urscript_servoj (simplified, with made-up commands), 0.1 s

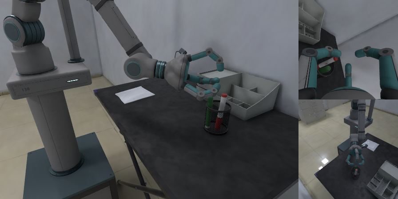R joints -46 29 33 84 0 -50 59, 638 531 931, 70 71 -11, 65 -57 51, 46, tips 0 -33 161, 28 16 161, -28 17 161. Camera 1011 77 1129, -80 42 -43, 48 88 -4
servoj([-0.7949, 0.5036, 0.5801, 1.4721, 0.0064, -0.8759, 1.0316])
rq_move(191)
set_thumb([0.000, -0.033, 0.161])
set_index([0.028, 0.016, 0.161])
set_middle([-0.028, 0.017, 0.161])

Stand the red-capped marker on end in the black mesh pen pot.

servoj([-0.7948, 0.3260, 0.5563, 1.6096, 0.0064, -0.7073, 1.0352])
rq_move(176)
set_thumb([0.000, -0.038, 0.169])
set_index([0.035, 0.020, 0.171])
set_middle([-0.035, 0.021, 0.171])
